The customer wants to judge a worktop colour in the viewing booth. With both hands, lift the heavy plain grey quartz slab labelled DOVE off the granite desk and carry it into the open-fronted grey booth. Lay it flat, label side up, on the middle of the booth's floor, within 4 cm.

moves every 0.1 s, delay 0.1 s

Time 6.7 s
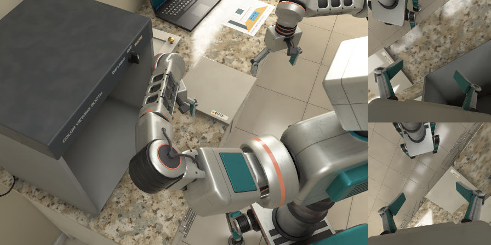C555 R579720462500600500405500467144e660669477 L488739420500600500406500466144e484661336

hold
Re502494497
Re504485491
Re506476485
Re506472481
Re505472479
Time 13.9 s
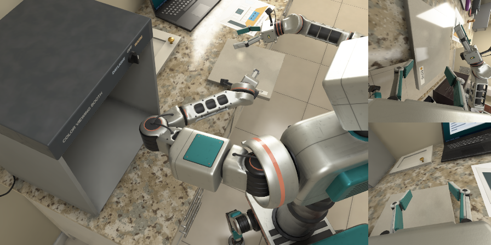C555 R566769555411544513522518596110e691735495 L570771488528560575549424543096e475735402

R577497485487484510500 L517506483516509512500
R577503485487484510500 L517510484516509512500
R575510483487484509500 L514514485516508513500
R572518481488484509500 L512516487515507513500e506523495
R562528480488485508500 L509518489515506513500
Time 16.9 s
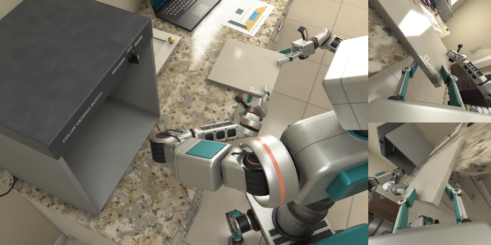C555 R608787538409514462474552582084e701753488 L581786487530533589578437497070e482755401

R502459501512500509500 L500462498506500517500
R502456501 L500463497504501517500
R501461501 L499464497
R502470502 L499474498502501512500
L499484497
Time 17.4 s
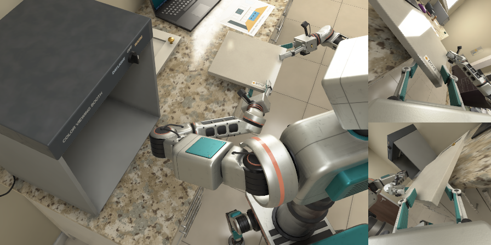C555 R608776538407508463472549582083e706752488 L581775488527531591581441496071e482750404

hold
hold
hold
R501488496510502502500 L494493495501503511500
R499487491510505502500e527500493 L488492493501506511500
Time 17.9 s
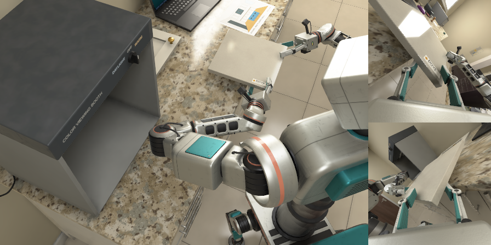C555 R608774538407508463472550582083e707751488 L581773488527531591581441495071e482750404

R497487484510509502500e543503486 L479492490501510511500
R495485478510511502500 L474491486502512510500
R493485471510512501500 L469491483502514510500
R492484466510513500500 L465490482502515510500
R490483461510514500500 L462489479503515510500
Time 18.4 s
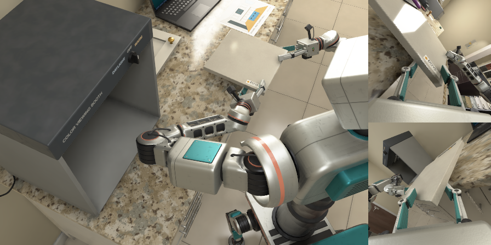C555 R606774531403508477484550585084e722754482 L572773485541531586579441484072e471740391

R488483458510513500500 L461489477503514510500
R486483455510512499500 L461490474504513510504
R485484453510511499500 L462491473504511510500
R484486451511510498500 L463492470505510510500
R483487449511508498500 L465493467505508510500
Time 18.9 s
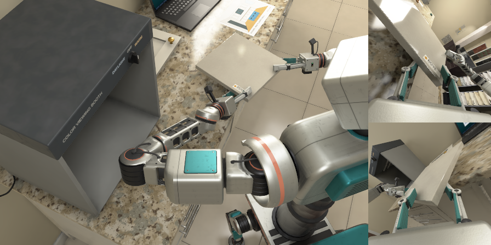C555 R600772514400510500505552585083e738756472 L556771476561530573571439466072e463727367

R482488448512506498500 L466494464506507510500
R481488447512505498500 L468495462506506510500e502482452
R481489446512504498500e487472523 L470496459506505510500e505497444
R482491445512502497500e480476524 L472498456505503510500
R481492445511501496500 L473500453505502510500e514519431
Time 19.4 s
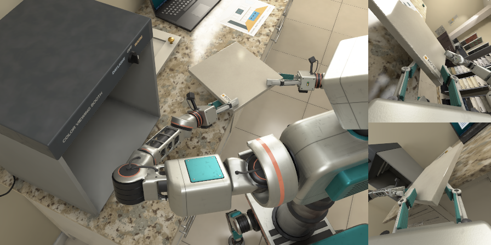C555 R590770491402509516518552583084e738751474 L542769460571529564565439455073e462717347

R481493444511500496500 L474500451e520518429
R478493441 L473501446
R476494438 L472500440
R475493436510495496500 L472499435
R475494437510494496500 L474498434506496510500
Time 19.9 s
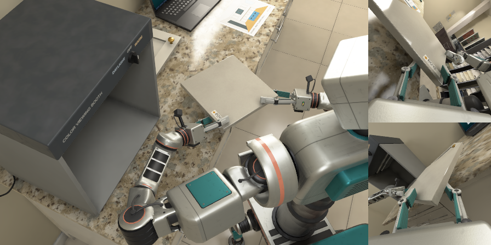C555 R581770467402509520522551583084e724755480 L531770438574530561563439452073e471723319

R476495439509493497500 L476498434506494510500
R476495441509492498500 L477498434505493510500
R475495442509491498500e446509505 L478498433505492509500
R474494444509490497500e445504505 L478498433505491509500
R472494446509489497500e444499505 L478498433505489509500
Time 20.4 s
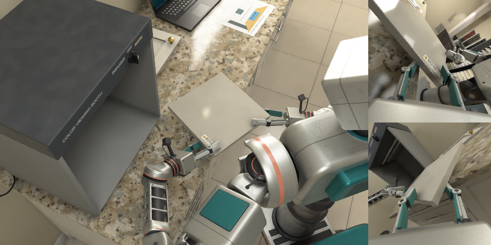C555 R569770442401509514517550585084e703767481 L521770410570530565567440456073e492722290

R470495448508487498500e445496504 L478497433504488509500e572470457
R468495450508487499500e444491504 L478497434504487510500e563455469
R465495453508486499500 L476497436503486510500e554445480
R460495457509484499500 L474497439503485510500e542438491
R455495461508483499500 L471497441502483510500e526434504
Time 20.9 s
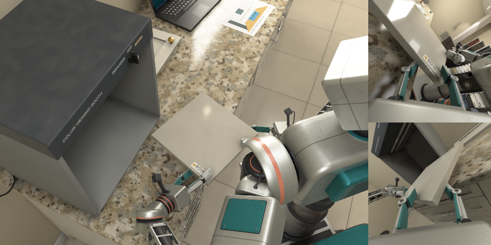C555 R554771421400509499504550587084e681770479 L511771382560530574572440466073e516709274

R449496468508482499500 L468498448502482510500e515441510
R445496476508483499500 L465497457501483510500e509454511
R442495488508484499500 L461498471501484510500e501469511
R441495498509486500500 L458497484501485510500e493478512
R441494510509488500500 L455497499501487510500e482483516
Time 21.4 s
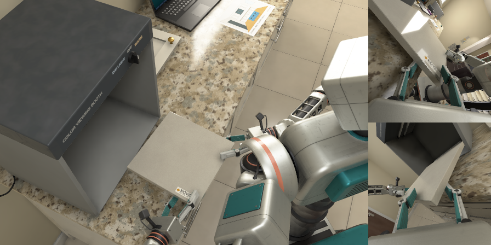C555 R531772409403509476484551585084e660763478 L498772361542530586578439484073e519688278

R442494519509491500500 L452497511500490510500e474487520
R444493528509495499500 L448496523499493509500e470495520
R447493533509498499500 L447496531e470504518
R454492535509501499500 L449495535499499510500e472509516
R462492533509502500500 L454495534499500510500e475510515
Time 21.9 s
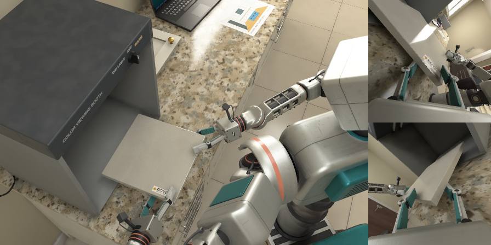C555 R505773417408511463474553581084e643755474 L477773366532530590577436494073e503685288

R472491527509503500500 L464494529499501510500e481508513
R481491520509503500500 L473494522500501511500e488505509
R490491511 L484493512
hold
hold
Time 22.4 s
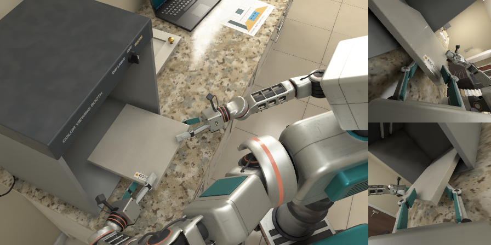C555 R492773429407513466478554581084e635751470 L462774379536530588575434491073e491691297

hold
hold
R502498499508500499500 L499499498499498509500
R502505499507500497511 L500506499498498507510
R502507499506499496500 L500507499497498506507
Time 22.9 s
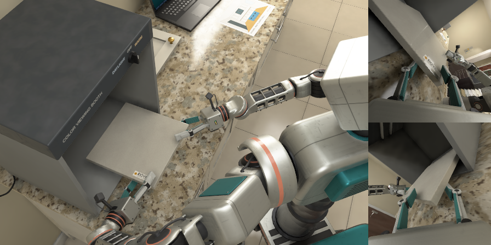C555 R492773429407513467478554581084e634751470 L462773379536530588575435491073e490691297

R502506500506499496500 L500504500497497506500
R502499504499500495500 L501498499495495503500
R501495505491502494500 L502495502493491498500
R500493506485504493500 L500493503491488495500
R499492508483505492500 L499493505491486494500
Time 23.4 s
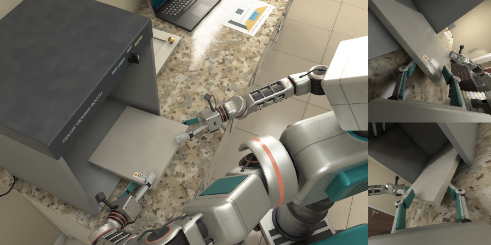C555 R492775428408518466482559579096e633746471 L462776380532536588575434500081e490689297

R499493509482505492500 L497494505491486493500
R499494510481505492500 L496494506492485493500
R499495510481505493500 L495495505492485493500
R499495511481505493500 L495495505492485493500
R499496511481505492500 L495495504492485493500
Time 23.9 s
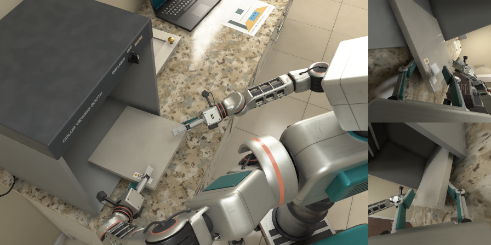C555 R490773431408519466494580560096e632743471 L460776383520545587563426524082e494680299

R499496512480505492500 L495495504493485492500
R499497511480505492500 L494495504493485492500
R499497512480505493500 L494495504493485492500
R499498512480505493500 L494496504494484492500
R500499513482505493500 L494496505494484492500
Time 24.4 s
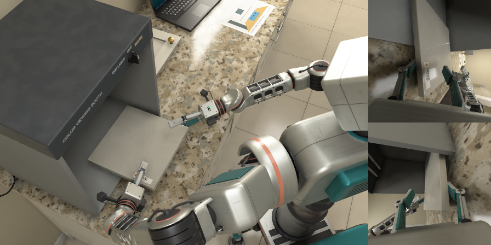C555 R489772434408519466507594534096e631740471 L457776385507553585544422545082e495673303

R502500512488504492500 L492497504494484492500
R505500513496502492500 L491497504494485492500
R509499514501501491500 L490498503494484492500
R511498517503501491500 L489499501495485492500
R514497520502501492500 L491501497496489495500
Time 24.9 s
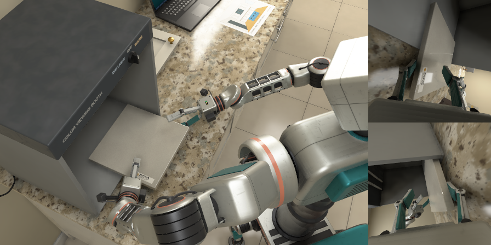C555 R489774439408523467518597518097e630736472 L454775387496560580520422559081e496667307

R517496524502501493500 L494502493498494497500
R518496526 L497501488
R520494526 L500500485
R517492523 L503499481
R515492519 L506499478
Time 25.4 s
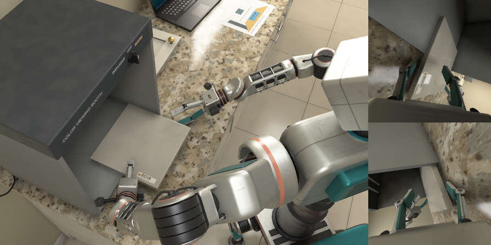C555 R495772448409528468523595519095e634726478 L450776383491563577510423563080e497664308

R507499508 L504500483
R502501503
hold
hold
hold
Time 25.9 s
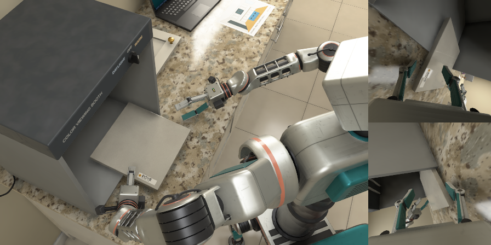C555 R498771451410531468525595520095e636723479 L452776378491563577510423563080e499664307

R512498495 L509489504494502501500e508478515
R524497491500500500504 L518479509489503502540e517461528
R529495491 L523477513487504503540e520457533
R526495494 L523485514489504502540
R518495495 L518494512492503501540e511480518
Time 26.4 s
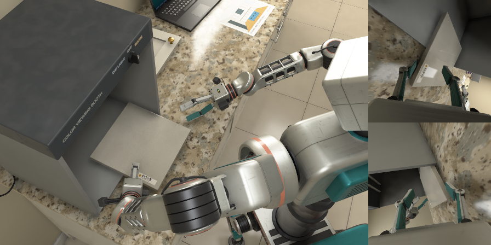C555 R504771449410531469525595520098e641723482 L456770380492570571513430570082e503654313

R514495495 L516497511493503500534e512492499
R516494497 L518496511493503500500e515503479
R517494497 L518494512493503501500e516513466
R516494497500499500540 L516495512493502501500e514515467
R518491498500499500540 L518496515491503501500e508510480
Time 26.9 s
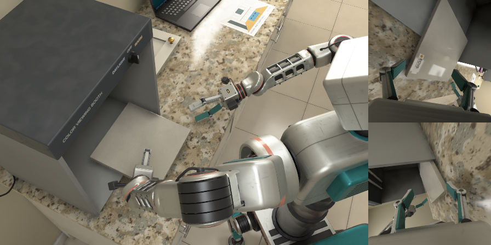C555 R511768448410531469525595520099e648722486 L465768385494578562517439577134e509651312

R524487501500500500540 L525497520488504501500e502500499
R529483502500500500537 L531498523486506501500e496491515
R530481503 L537501527483507499500e490482535
R530478505 L545505532478510495500e482477558
R526480506 L552510538474512493500e474478577
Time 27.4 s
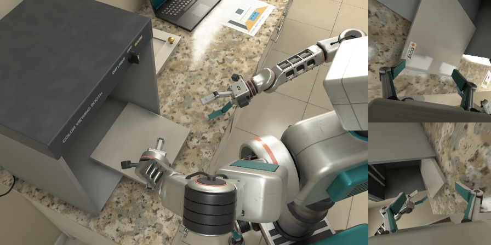C555 R521763448410531469525595520143e658718491 L475767394497587548524454585134e510650312

R518486505 L555516540472512495500e470484590
L551523539474510499500e469494594
L541533532479509504500e472503593
L529540525485508505500e474513585
L516539516489507504500e475521564
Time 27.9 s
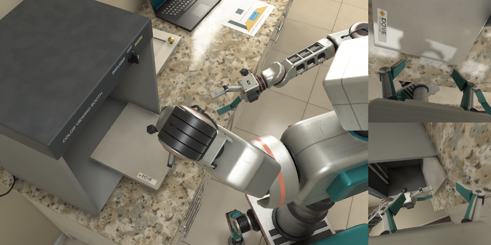C555 R528758449410531469525595520143e664713493 L496775409504599511537488592134e499644350

L505532509493505501500e476524540
L494519505497502501500e480520516
L488509505e485513500
L484500506502499503500e488510489
L481497505502499503500e487511482
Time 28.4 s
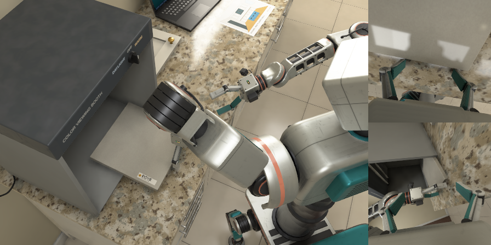C555 R528758449410531468525595520143e665713493 L499787414501600499543500590134e490651368

L472493506502498505500e485513474
L460492508503497506500e483516470
L452494508503496507500e481521469
L450496507503496507500e482521473
L448497506504496508500e489515480
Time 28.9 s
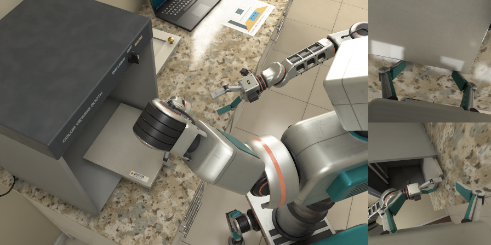C555 R529758449410531468525595520143e664713493 L488784417495600502541500591134e484657358

L446497505504497509500e495508487
L446497504504498509500e498503491
L446497502504500509500e499502492
L446496501504501509500
L446496499504502509500
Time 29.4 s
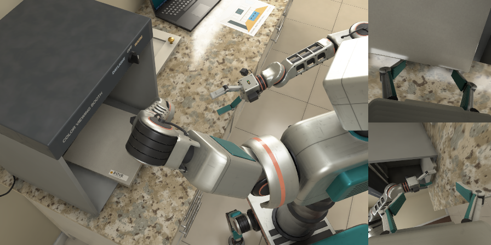C555 R529758449410531468525595520143e664713493 L466784418483598507539500592134e480663351

L449496498504503508500
L454496498503503508500
L463496498502503506500
L475496497
L495494493500501501500
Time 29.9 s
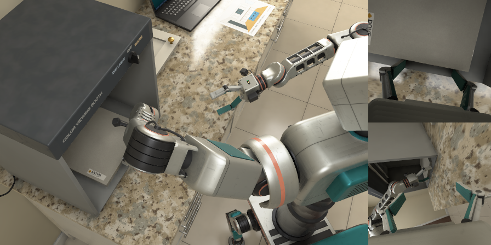C555 R529758449410531468525595520143e664713493 L448784417475596512543500590134e479665348

L516492487498500497510
L534488481496500493500
L546485477495500491500
L549480477495500489500
L548478477495500489500
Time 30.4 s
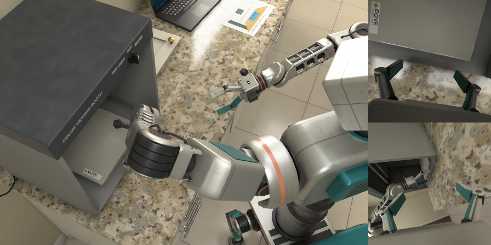C555 R528758449410531468525595520143e664713493 L456780412480597510544500590144e482661343

L542477480495500489500
L534481484495500491500
L521488490
hold
hold
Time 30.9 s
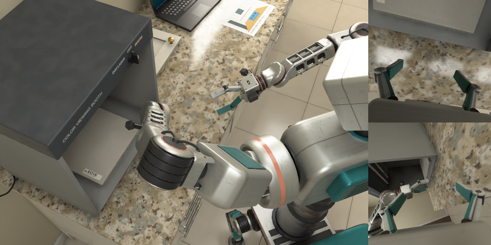C555 R528758449410531468525595520143e664713493 L472772404492600504544500590144e489656336

hold
hold
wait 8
L500499500
hold
hold
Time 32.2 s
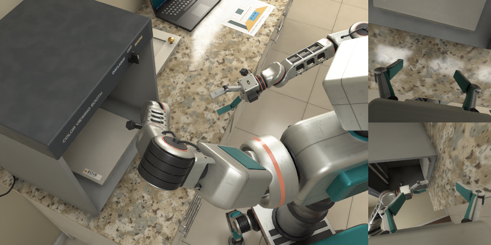C555 R528758449410531468525595520143e664713493 L473771404494600503544500590144e489656335

hold
hold
hold
hold
hold
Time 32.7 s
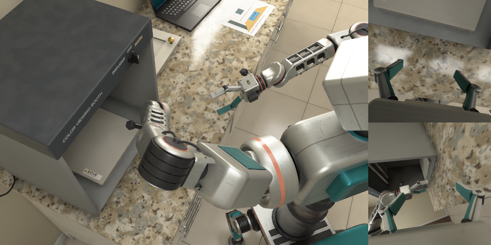C555 R528758449410531468525595520143e664713493 L473771404494600503544500590144e489656335

done
